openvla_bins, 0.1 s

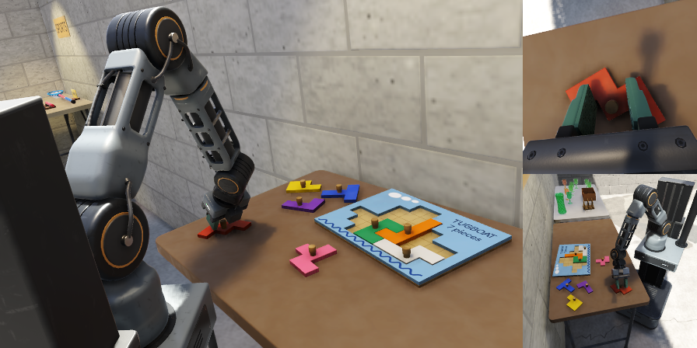R -98 107 1111, -22 57 79, 82 -32 47, 38. Base. Camera 502, -16 -93 -34

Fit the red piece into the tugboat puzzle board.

128 128 128 128 128 128 0 128 128 128
